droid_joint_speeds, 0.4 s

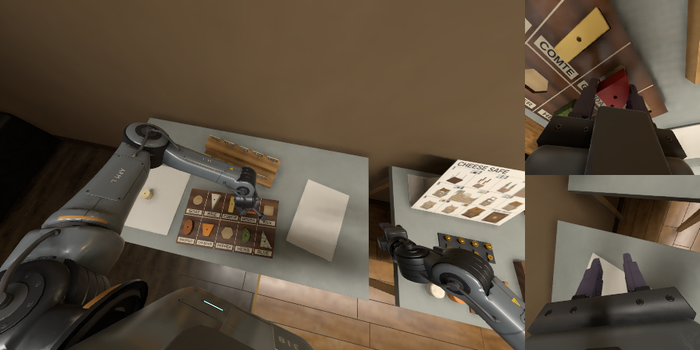R joints 60 79 -87 129 -54 -48 6, 408 -374 215, 49 -17 -86, -77 -54 -34, 36. L joints 67 30 -113 104 -61 -28 -140, 330 134 53, 1 1 -100, 85 -53 0, 50. Torso joints 558. Base. Head 22 69. Camera 212 21 865, 34 13 -93, 37 -93 0

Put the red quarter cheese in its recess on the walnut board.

[0.00, 0.00, 0.00, 0.00, 0.00, 0.00, 0.00, 0.61, -0.04, 0.02, 0.00, -0.06, 0.07, 0.04, -0.06, 0.50, 0.000, 0.000, 0.000, 0.000, 0.00, 0.00]
